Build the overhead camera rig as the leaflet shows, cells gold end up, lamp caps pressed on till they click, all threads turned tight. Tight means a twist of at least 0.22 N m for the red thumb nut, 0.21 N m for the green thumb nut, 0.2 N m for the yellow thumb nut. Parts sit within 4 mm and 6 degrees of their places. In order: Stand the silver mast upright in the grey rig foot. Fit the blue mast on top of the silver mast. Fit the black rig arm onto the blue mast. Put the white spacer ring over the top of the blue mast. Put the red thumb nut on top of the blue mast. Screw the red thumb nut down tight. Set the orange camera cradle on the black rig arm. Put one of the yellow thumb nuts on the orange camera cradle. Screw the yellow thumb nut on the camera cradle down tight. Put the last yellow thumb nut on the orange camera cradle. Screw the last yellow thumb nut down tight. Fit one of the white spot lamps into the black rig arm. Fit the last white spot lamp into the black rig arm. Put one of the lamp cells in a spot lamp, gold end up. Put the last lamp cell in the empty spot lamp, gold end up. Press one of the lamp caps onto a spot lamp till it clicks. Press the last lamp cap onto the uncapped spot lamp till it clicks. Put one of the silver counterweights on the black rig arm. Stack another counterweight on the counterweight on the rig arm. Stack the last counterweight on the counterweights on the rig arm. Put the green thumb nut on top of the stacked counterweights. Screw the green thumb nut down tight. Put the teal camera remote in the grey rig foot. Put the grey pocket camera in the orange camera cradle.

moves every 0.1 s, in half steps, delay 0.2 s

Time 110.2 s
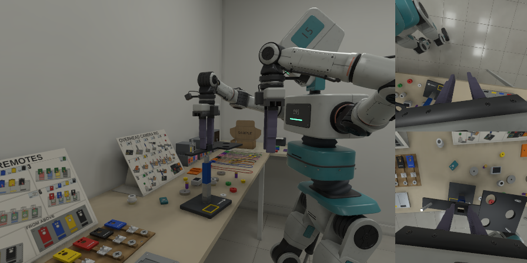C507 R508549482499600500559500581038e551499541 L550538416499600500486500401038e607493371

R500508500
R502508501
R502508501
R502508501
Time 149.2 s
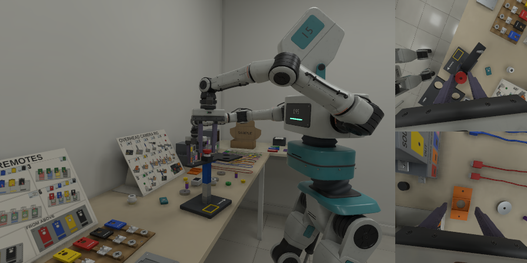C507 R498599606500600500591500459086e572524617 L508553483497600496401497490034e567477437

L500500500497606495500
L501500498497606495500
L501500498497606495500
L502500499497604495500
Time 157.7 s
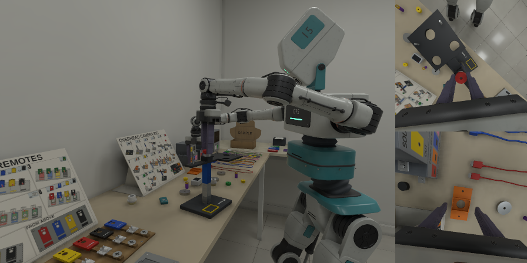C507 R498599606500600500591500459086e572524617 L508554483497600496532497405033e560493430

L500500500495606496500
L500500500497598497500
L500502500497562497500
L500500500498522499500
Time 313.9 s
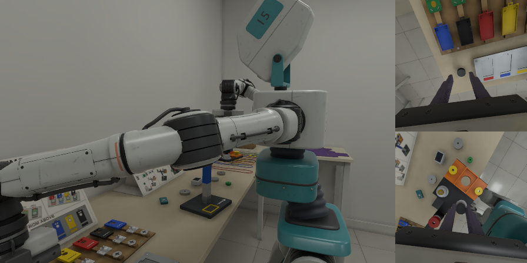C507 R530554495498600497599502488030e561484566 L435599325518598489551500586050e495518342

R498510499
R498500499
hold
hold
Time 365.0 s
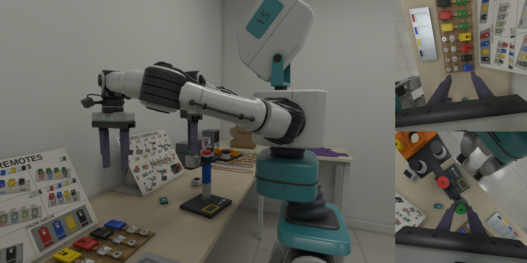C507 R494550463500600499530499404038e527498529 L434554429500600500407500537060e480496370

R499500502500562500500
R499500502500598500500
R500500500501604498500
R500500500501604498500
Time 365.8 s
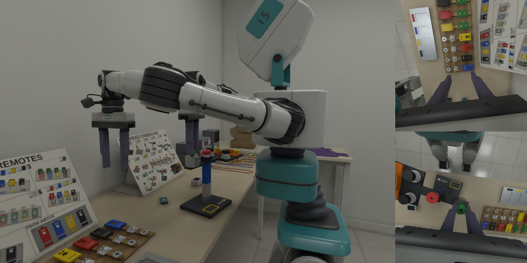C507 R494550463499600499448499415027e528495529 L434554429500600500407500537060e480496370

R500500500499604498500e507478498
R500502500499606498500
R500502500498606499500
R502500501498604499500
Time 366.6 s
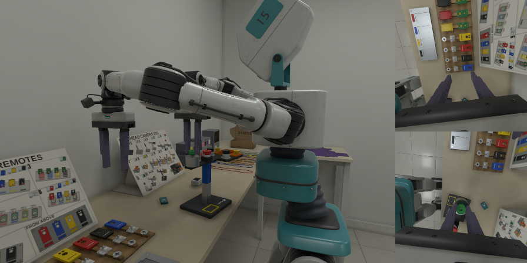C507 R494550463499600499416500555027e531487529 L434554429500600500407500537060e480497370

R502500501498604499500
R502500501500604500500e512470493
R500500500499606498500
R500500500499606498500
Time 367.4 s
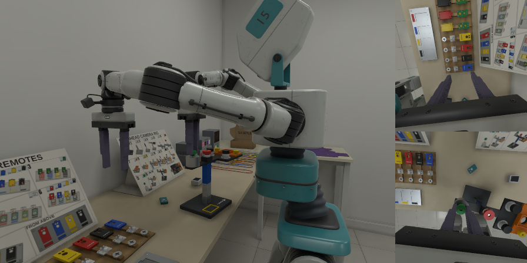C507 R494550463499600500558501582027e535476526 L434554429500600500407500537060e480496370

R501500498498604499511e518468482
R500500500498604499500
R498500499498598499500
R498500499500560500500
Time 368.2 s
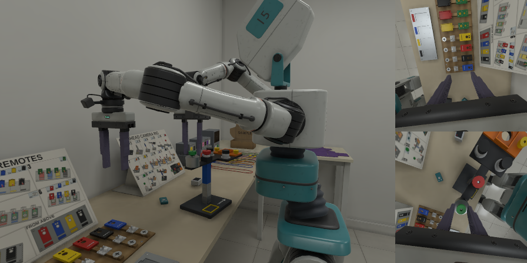C507 R494550463500600499598500478038e541466520 L434554429500600500407500537060e480496370

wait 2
R500500500499456502500
R500500500499410502500
R500500500500396500500
R500500500502396501500
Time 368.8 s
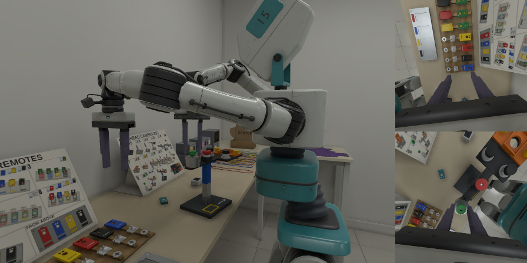C507 R494550463499600499600501501038e540467521 L434554429500600500407500537060e480496370

R500500500501394502500
R500500500499394502500
R500500500500396500500
R500500500502396501500
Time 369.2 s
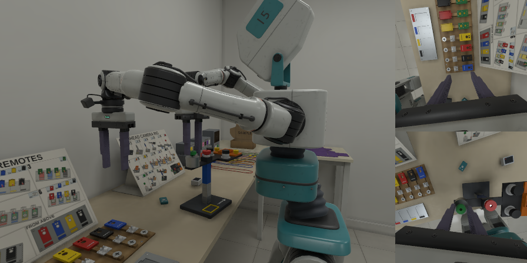C507 R494550463499600499568501573038e537473525 L434554429500600500407500537060e480496370

R500500500502396501500
R500500500500396500500
R500500500499394502500
R500502500499394502500
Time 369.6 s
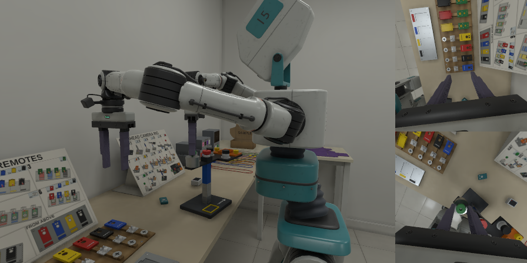C507 R494550463500600499496501600038e533480527 L434554429500600500407500537060e480496370

R500502500500396500500
R500500500502396501500e494516500
R500500500502394501500
R500500500500394500500
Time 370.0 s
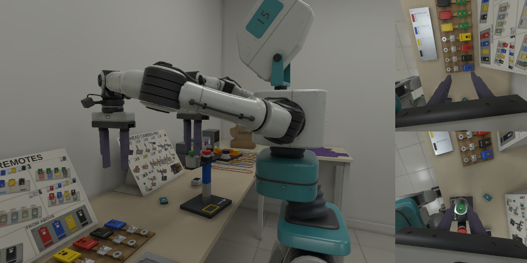C507 R494550463500600499425501566038e531486529 L434554429500600500407500537060e480496370

R500500500500396500500
R500500500499396502500
R500500500499394502500
R500500500502394501500
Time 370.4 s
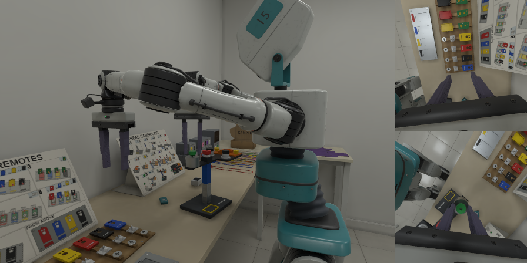C507 R494550463500600499400500492038e530490529 L434554429500600500407500537060e480496370

R500500500502396501500
R501500498500396500500
R500500500500394500500
R500500500502394501500
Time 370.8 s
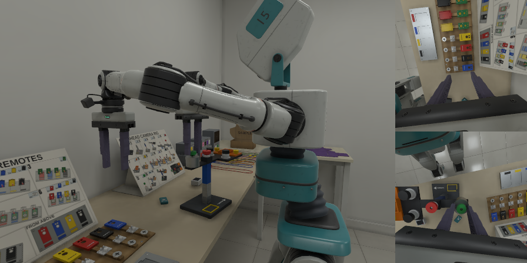C507 R494550463500600499436499423038e528494529 L434554429500600500407500537060e480496370

R500502500501396502500
R500500500499396502462
R499500502500394500500
R499500502502410501500
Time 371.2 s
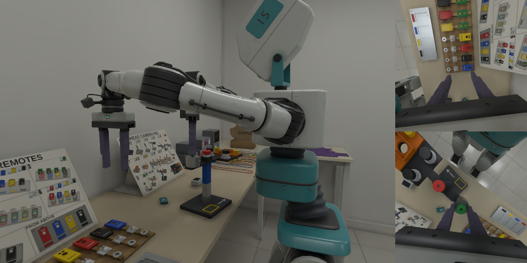C507 R494550462499600499511499401038e527498529 L434554429500600500407500537060e480496370

R500500500500484500500
R500502500500564500500e504484501
R500502500500600500500
R500500500501604498500
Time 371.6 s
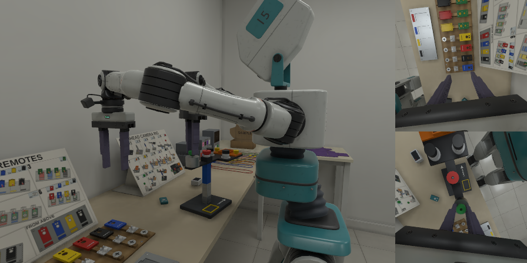C507 R494550463500600499544499410029e527500529 L434554429500600500407500537060e480496370

R499500502499604498500
R500500500498606499500
R502500501500606500500
R502502501499606498500
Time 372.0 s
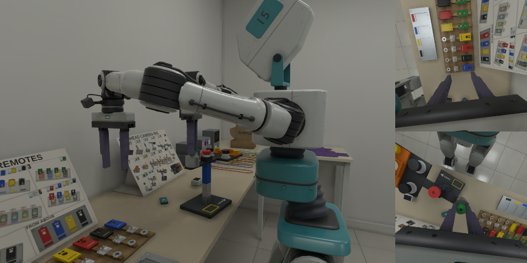C507 R494550463499600499466499406029e528496529 L434554429500600500407500537060e480496370

R500502500499606498500
R499502502498604499500
R502502501500604500500
R500502500500606500500
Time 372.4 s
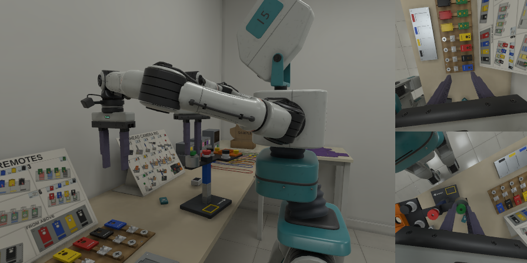C507 R494550463500600499409499459029e529493529 L434554429500600500407500537060e480496370

R500502500498606499500e509476498
R499502502498604499500
R501500502498604499500
R502500501499606498500
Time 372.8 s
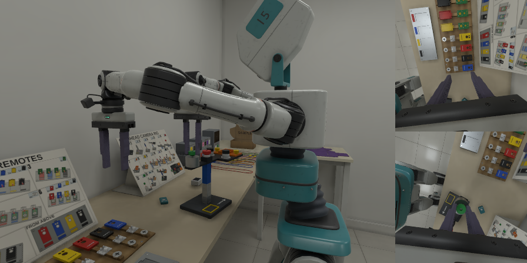C507 R494550463499600499407500537029e530488529 L434554429500600500407500537060e480496370

R500502500499606498500
R500502500499606498500
R502502501498604499500
R502502499498604499500
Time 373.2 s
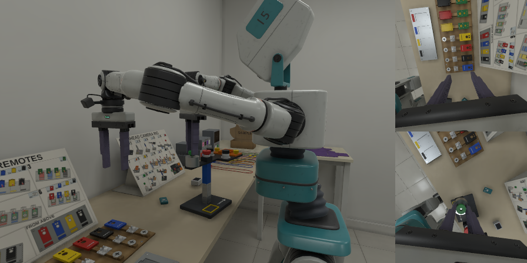C507 R494550463499600499462500593029e532484528 L434554429500600500407500537060e480497370

R500502500499606498500
R500502500499606498500e514470490
R500500500498604499500
R500500500498604499500
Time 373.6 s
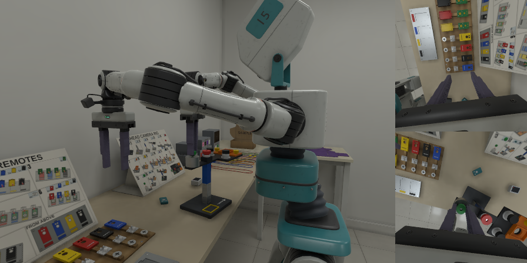C507 R494550463500600499541501591029e534479527 L434554429500600500407500537060e480496370

R500500500498606499500
R500500500500606500510
R500500500500604500500
R500500500500598500500
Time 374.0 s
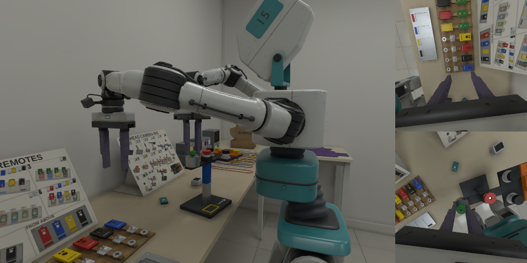C507 R494550463500600499594501534029e537472524 L434554429500600500407500537060e480496370

R500500500500560500500
R500500500500520500500
hold
hold
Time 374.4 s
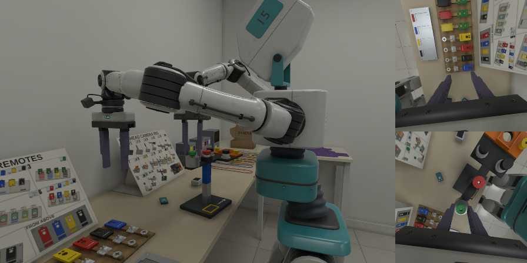C507 R494551463499600500598500478039e540467520 L434554429500600500407500537060e480496370

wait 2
R500500500500456500500
R500500500500412500500
R499500502500396500500
R499500502499394502500
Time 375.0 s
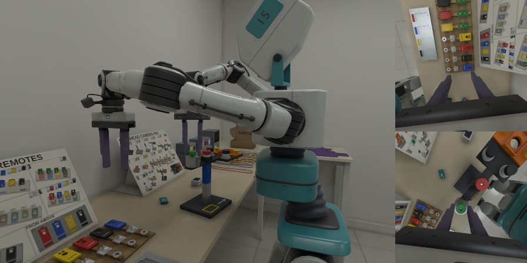C507 R494551463500600499600500501039e540468521 L434554429500600500407500537060e480496370

R500500500499394502500
R500500500502396501500
R500502500502396501500
R500502500500396500500
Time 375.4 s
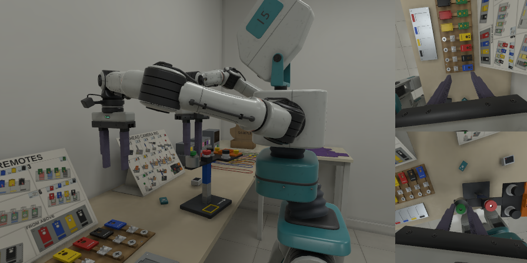C507 R494550463500600499561501579039e535476526 L434554429500600500407500537060e480496370

R500500500500396500500
R500500500499394502500
R500500500499394502500
R500500500500396500500e493518502
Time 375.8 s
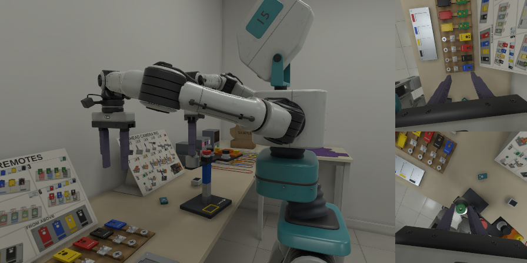C507 R494551463500600499496501600039e533481528 L434554429500600500407500537060e480496370

R500500500502396501500
R501500498501394502500
R500500500500394500500
R500500500500396500500
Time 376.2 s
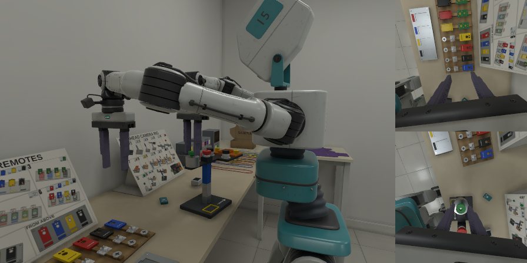C507 R494550463500600499425500566039e531485529 L434554429500600500407500537060e480497370

R500502500500396500500
R500500500500394500500
R500500500499394502500
R500502500501396502500
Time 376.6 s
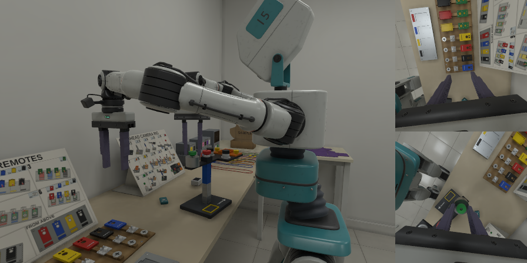C507 R494551463500600499400500492039e529491529 L434554429500600500407500537060e480497370

R500500500501396502500
R501500498500394500500
R500500500500394500500
R500500500502396501500
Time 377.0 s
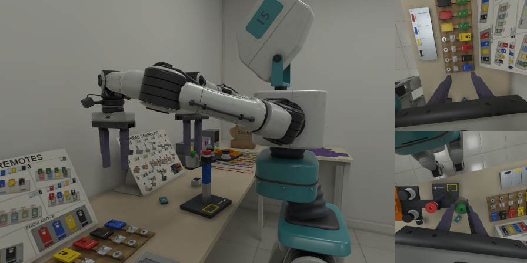C507 R494551463499600499437499423039e528495530 L434554429500600500407500537060e480497370

R500500500502396501500e497508497
R500500500502394501461
R499500502499394502500
R500500500499410502500
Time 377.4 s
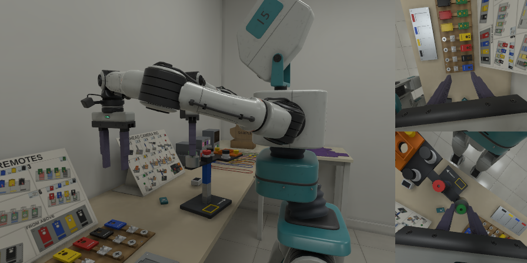C507 R494550463500600499511499401039e527498529 L434554429500600500407500537060e480496370

R500500500500484500500
R500500500501564498500
R500500500500600500500
R500500500500606500500
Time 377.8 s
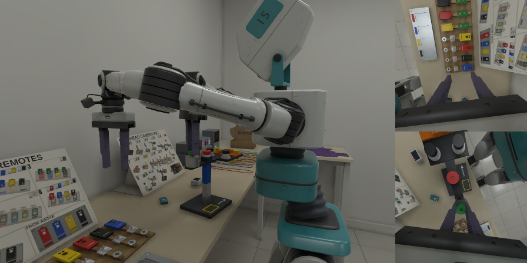C507 R494551463500600499535499406028e527499529 L434554429500600500407500537060e480496370

R500500500501606498500
R500500500499606498500
R500500500498604499500e507480504
R499500502500604500500
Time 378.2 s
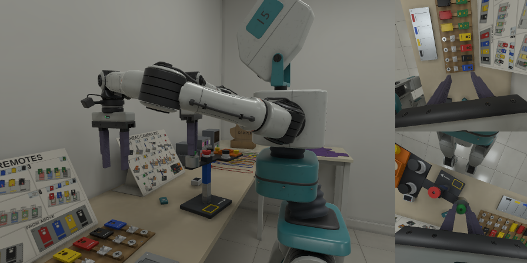C507 R494551463500600499466499406028e527497529 L434554429500600500407500537060e480496370

R500500500498606499500
R500500500498606499500
R500502500498604499500
R499500502500604500500
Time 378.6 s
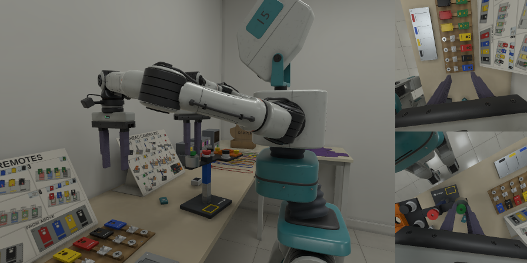C507 R494551463500600499409499459028e529493529 L434554429500600500407500537060e480496370

R500500500500606500500
R502502501500606500500
R502500501499606498500
R502500501499604498500e509474497
